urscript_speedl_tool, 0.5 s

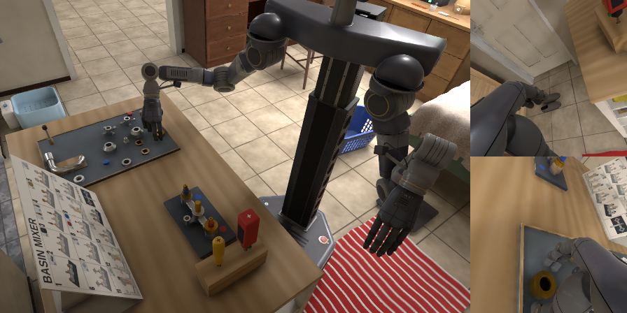R -274 826 982, 0 100 0, 12 0 -99, 55, tips 15 12 124, 24 82 125, 6 82 125, -10 40 66, -22 39 60. L 392 676 442, 0 100 0, 62 0 78, 96, tips 15 12 123, 21 -106 124, 4 -106 125, -13 -107 122, -28 -104 102. Base. Camera 1693, 3 70 72, 100 -4 0

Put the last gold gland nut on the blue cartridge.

speedl(in_tool([0.001, 0.001, 0.005, 0.00, 0.00, 0.00]), a=5) # right
rq_move(136) # right
set_thumb([0.000, 0.012, 0.000]) # right
set_index([0.000, -0.010, 0.000]) # right
set_middle([0.000, -0.010, 0.000]) # right
set_ring([0.000, 0.000, 0.000]) # right
set_little([0.000, 0.000, 0.000]) # right
speedl(in_tool([0.000, 0.000, 0.000, 0.00, 0.00, 0.00]), a=5) # left
rq_move(0) # left
set_thumb([0.000, 0.000, 0.000]) # left
set_index([0.000, 0.000, 0.000]) # left
set_middle([0.000, 0.000, 0.000]) # left
set_ring([0.000, 0.000, 0.000]) # left
set_little([0.000, 0.000, 0.000]) # left
set_base([0.000, 0.000, 0.000])
